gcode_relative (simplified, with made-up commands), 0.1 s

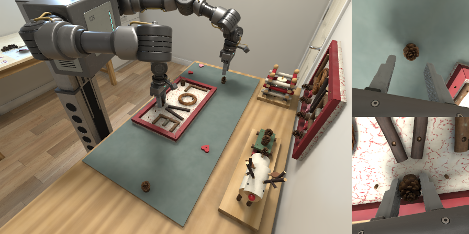R 394 -64 39, 1 0 -100, -26 -97 0, 30. L 694 236 92, 0 0 -100, -26 -96 0, 45. Base. Camera 619 -780 630, -15 72 -68, 98 21 0

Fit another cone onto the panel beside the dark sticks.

T1 G91 G1 X0.0 Y0.0 Z0.0 A0.0 B0.0 C0.0 S0.1
T2 G91 G1 X0.1 Y0.1 Z-3.6
